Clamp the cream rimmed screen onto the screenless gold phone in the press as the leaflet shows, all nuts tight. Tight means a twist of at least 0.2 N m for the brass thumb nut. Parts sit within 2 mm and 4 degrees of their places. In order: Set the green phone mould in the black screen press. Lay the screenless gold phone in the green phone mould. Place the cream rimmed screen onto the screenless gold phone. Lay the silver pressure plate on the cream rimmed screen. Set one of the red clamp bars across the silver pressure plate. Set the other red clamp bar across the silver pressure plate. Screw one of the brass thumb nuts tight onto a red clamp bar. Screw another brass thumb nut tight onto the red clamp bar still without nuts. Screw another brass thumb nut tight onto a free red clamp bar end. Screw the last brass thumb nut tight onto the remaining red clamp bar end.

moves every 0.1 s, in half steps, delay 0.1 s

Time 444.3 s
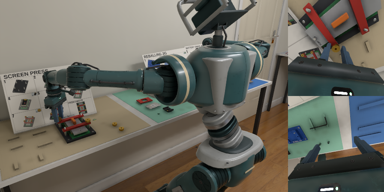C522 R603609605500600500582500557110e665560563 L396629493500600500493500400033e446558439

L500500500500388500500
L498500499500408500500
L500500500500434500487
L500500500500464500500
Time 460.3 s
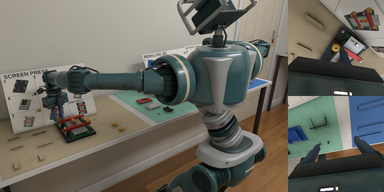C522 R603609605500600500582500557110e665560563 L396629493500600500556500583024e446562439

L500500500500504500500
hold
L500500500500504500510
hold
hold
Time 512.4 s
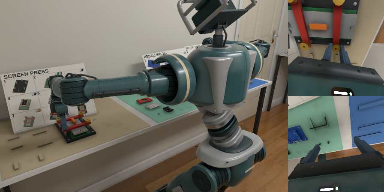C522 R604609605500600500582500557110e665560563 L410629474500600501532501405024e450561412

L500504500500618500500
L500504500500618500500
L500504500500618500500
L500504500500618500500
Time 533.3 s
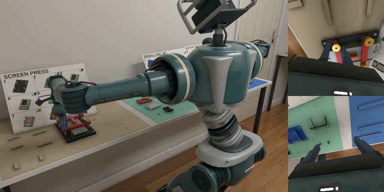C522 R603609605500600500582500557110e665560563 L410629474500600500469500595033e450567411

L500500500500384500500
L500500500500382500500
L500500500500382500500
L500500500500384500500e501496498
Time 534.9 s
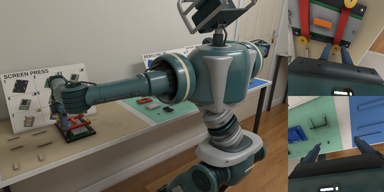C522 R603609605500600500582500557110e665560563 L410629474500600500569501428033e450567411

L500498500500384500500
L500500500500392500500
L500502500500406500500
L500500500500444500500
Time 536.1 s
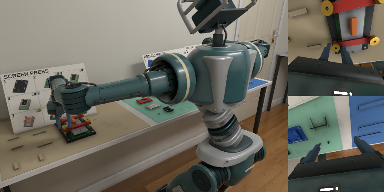C522 R603609605500600500582500557110e665560563 L410629474499600500598501520033e450567411

hold
hold
L500500500500500500481
hold
hold
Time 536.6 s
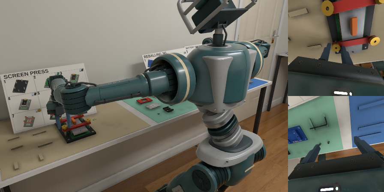C522 R603609605500600500582500557110e665560563 L410629474499600500598501520028e450567411

hold
L500500500500526500500
L500500500500574500500
L500500500500604500500
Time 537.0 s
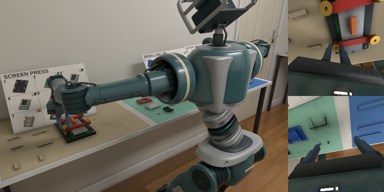C522 R603609605500600500582500557110e665560563 L410629474499600500599501512024e450567411

L500500500500612500500
L500500500500614500500e500496500
L500500500500616500500
L500500500500616500500
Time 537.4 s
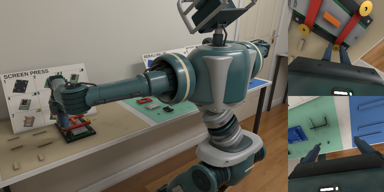C522 R603609605500600500582500557110e665560563 L410629474499600500576501435024e450567411

L500500500500614500500
L500500500500614500500
L500500500500616500500
L501500498502616501500
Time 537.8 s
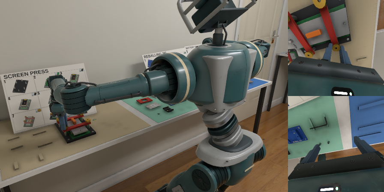C522 R603609605500600500582500557110e665560563 L410629474500600500498500400024e450567411

L501500498502614501500
L501500498500614500500e498490499
L501500498500614500500
L501500498500614500500
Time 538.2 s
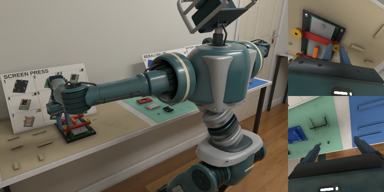C522 R603609605500600500582500557110e665560563 L410629474500600501422500438024e450567411

L501500498500614500500
L501500498500614500500
L501500498500614500500
L499500497500616500500
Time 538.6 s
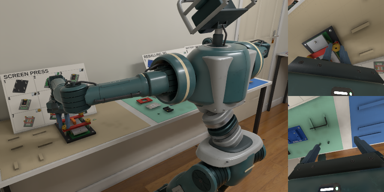C522 R603609605500600500582500557110e665560563 L410629474500600501402500520024e450567411

L499500497500616500500
L499500497500614500500
L499500497500614500500
L498500499500614500500
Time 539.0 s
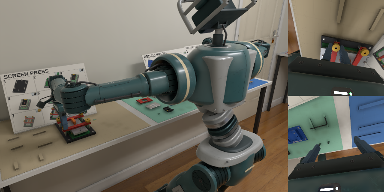C522 R604609605500600500582500557110e665560563 L410629474500600500453500589024e450567411

L498500499500614500500
L498500499500614500500
L498500499502614501500
L498500499502590501500e499490497
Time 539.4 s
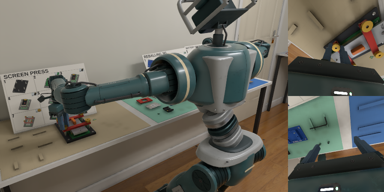C522 R603609605500600500582500557110e665560563 L410629474500600500538501593024e450567411

L498500499500544500500
hold
L500498500500504500500
hold
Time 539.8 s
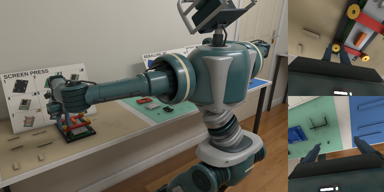C522 R603609605500600500582500557110e665560563 L410629474500600500571500571024e450566411

L500498500500502500510
hold
hold
hold
hold
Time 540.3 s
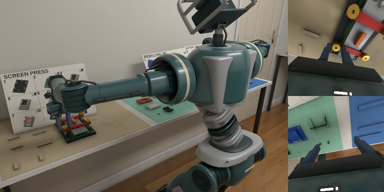C522 R603609605500600500582500557110e665560563 L410629474500600500571500570034e450566411

hold
L500486500
L500468500
L500446500
L500434500
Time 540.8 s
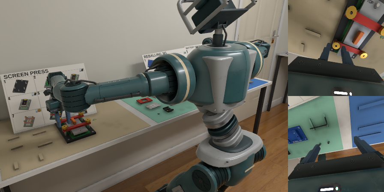C522 R603609605500600500582500557110e665560563 L410624474500600500571500570034e450565411

L500434500
L500442500
L500456500
L499472502
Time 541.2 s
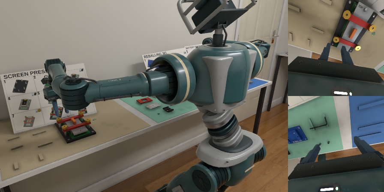C522 R603609605500600500582500557110e665560563 L410610474499600500571500570034e450563411

L499486502
hold
hold
hold
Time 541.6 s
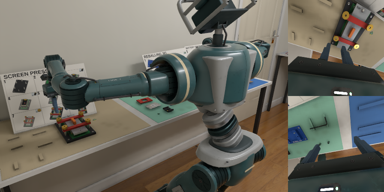C522 R603609605500600500582500557110e665560563 L410607474500600500571500570034e450563411

hold
hold
hold
hold
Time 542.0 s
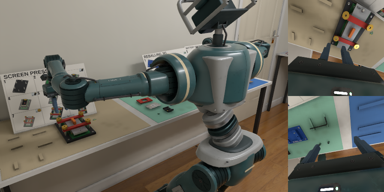C522 R603609605500600500582500557110e665560563 L410607474500600500571500570034e450563411

hold
hold
hold
hold
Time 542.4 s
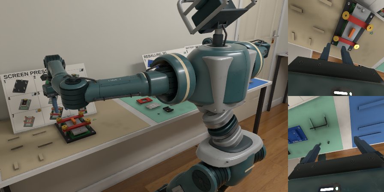C522 R603609605500600500582500557110e665560563 L410607474500600500571500570034e450563411

done
